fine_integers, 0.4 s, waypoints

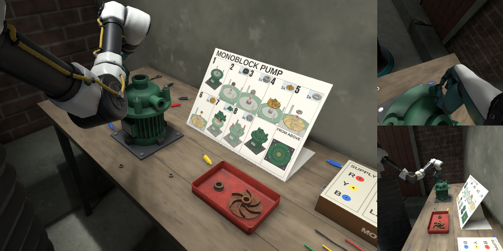R 506 -299 194, -1 -9 -100, 37 92 -9, 3, tips 17 33 106, 18 59 107, 7 44 73, -10 41 65, -21 39 59. Base. Camera -315 -439 592, 82 -9 -57, -12 -99 -1
50643,-29861,19367,5976,30784,-1386,300,1745,3307,10570,1838,5857,10688,671,4357,7322,-1038,4056,6542,-2144,3947,5896,0,0,0

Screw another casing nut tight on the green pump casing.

50465,-30136,19376,17798,25426,-1242,0,1851,3959,10338,2029,5078,10438,674,4361,6859,-1036,4054,6084,-2046,4047,5515,6,-5,2
